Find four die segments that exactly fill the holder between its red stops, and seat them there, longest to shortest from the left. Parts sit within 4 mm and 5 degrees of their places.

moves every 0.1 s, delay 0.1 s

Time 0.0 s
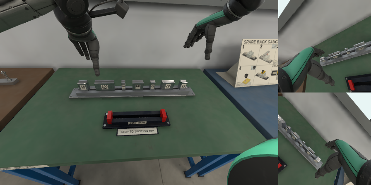C543 R555539358500600499467501594096t515488623i521606624m504606625r487607622l472604602e615515273 L461549340500600499533499406096t515512623i521394624m504394625r487393622l472396602e404527268

hold
B498500494
B495502480
L501499499 B490504462
B486506447
R501498497 B484506439
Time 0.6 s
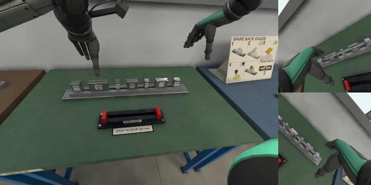C543 R555540358500600499467501594096t515488623i521606624m504606625r487607622l472604602e616515272 L461549340500600499533499406096t515512623i521394624m504394625r487393622l472396602e404527267

B484506438
B486505447
B490504463
B496502482
hold
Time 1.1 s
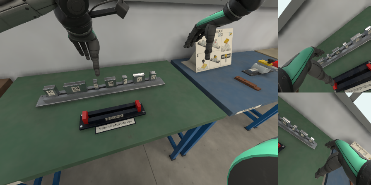C543 R555539358500600499467500594096t515488623i521606624m504606625r487607622l472604602e615515274 L461549341500600500533500406096t515512623i521394624m504394625r487393622l472396602e404527269

hold
hold
hold
hold
hold
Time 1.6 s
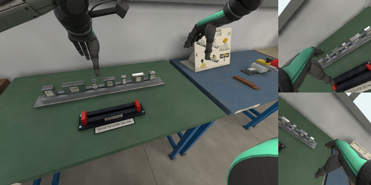C543 R555539358500600499467501594096t515488623i521606624m504606625r487607622l472604602e615515273 L461549341500600499533499406096t515512623i521394624m504394625r487393622l472396602e404527268

hold
hold
Lr500502500
Li501500500m501500500r500520501l501508504
Li502500500r501552487l503537506
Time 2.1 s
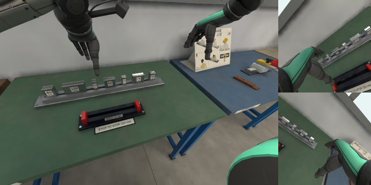C543 R555539358500600499467501594096t515488623i521606624m504606625r487607622l472604602e615515273 L461549340500600499533499406096t515512623i521394624m504394625r488398622l472397603e404527268

Li502500500m502500500r502563457l507561486
Lr502543447l506555457
Lr502515460l505527453
Li501500500r501501486
Lr500500498l500499491
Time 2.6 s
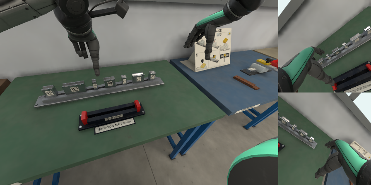C543 R555539358500600499467501594096t515488623i521606624m504606625r487607622l472604602e615515273 L461549340500600499533499406096t515512623i523394624m506394625r490460569l479461562e404527268

Lr500500498
Ri499500500m500493500r500499500 Lr500499497l500500499
Ri497500500m500467494r500480501l501492504 Lr500500498l500500499
Ri495500500m501444473r501448487l503463506 Lr500500498
Ri495500500m502448457r502437457l507439486 Lr500500499
Rm501471460r502457447l506445457
